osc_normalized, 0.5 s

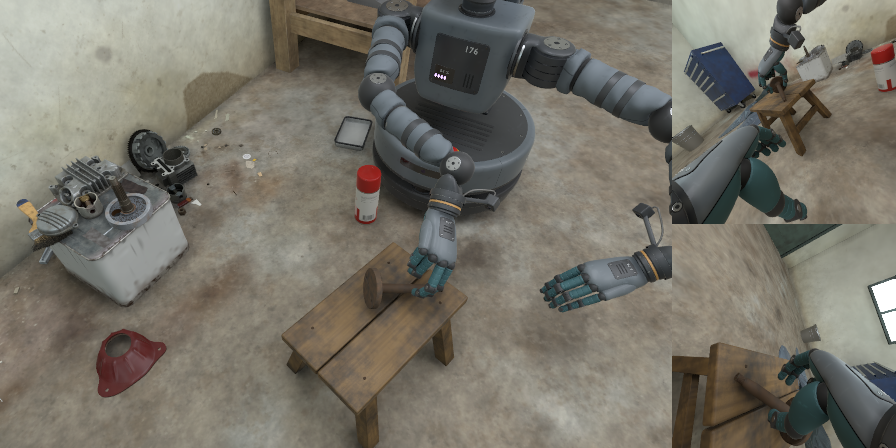R 597 128 260, 40 -31 -86, 80 57 17, 43, tips 15 18 124, 24 76 125, 6 76 125, -10 41 64, -22 39 59. L 435 393 203, 9 -32 -94, -64 71 -30, 84, tips 15 3 125, 22 -96 126, 4 -97 126, -12 -97 121, -28 -96 107. Camera 1088 224 972, -57 -32 -76, -49 87 0

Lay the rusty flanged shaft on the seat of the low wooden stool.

[-0.147, -0.026, 0.474, 0.000, 0.000, 0.000, -0.17, -0.002, -0.054, 0.000, 0.001, 0.049, 0.000, 0.000, 0.053, 0.000, 0.000, -0.007, 0.009, 0.000, 0.000, 0.000, 0.000, 0.000, 0.000, 0.000, 0.000, 0.000, -0.74, 0.000, 0.000, 0.000, 0.000, 0.000, 0.000, 0.000, 0.000, 0.000, 0.000, 0.000, 0.000, 0.000, 0.000, 0.000]
